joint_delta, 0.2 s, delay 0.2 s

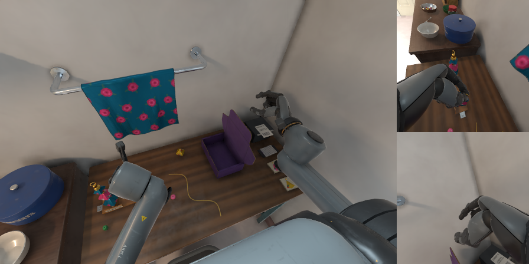R joints -36 39 8 133 -29 -24 121, 481 -381 1133, 85 32 -43, 50 -75 43, 19, tips 17 22 123, 26 71 125, 6 44 75, -13 41 67. L joints -2 11 -45 126 -27 -106 145, 447 103 975, 59 -34 -73, 0 -91 42, 0, tips 14 -40 123, 23 -45 121, 6 -45 64, -14 -43 58. Torso joints 740. Base. Camera 121 -27 1493, 63 -22 -75, -33 -94 0

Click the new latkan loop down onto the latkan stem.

R498501502501501500500501t500500500i500500500m500500500r500500500 L522459496475468441534501t504487496i499505497m500500499r500500499 B500500500
